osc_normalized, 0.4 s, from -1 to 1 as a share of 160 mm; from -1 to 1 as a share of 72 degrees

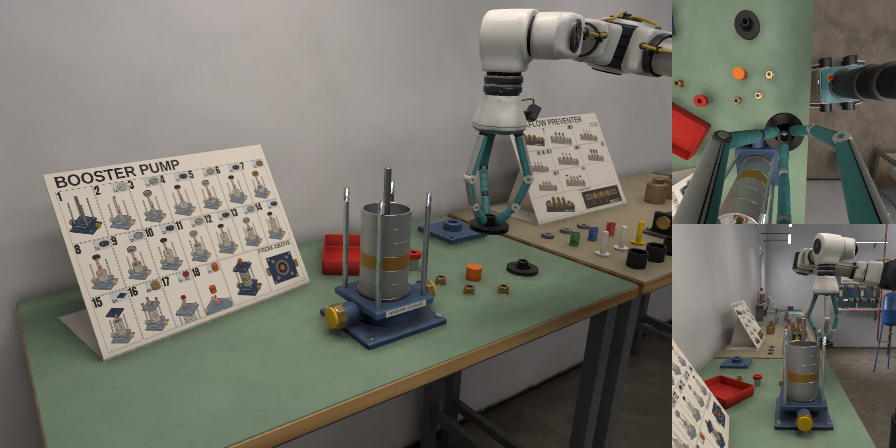R 395 57 186, 0 0 -100, -82 57 0, 16, tips 0 -14 199, 13 7 200, -12 7 200. Camera -149 811 458, 75 -58 -31, -61 -79 1

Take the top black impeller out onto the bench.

[-0.056, -0.097, -0.550, 0.000, 0.000, 0.000, 0.98, 0.000, 0.000, 0.000, 0.000, 0.000, 0.000, 0.000, 0.000, 0.000]
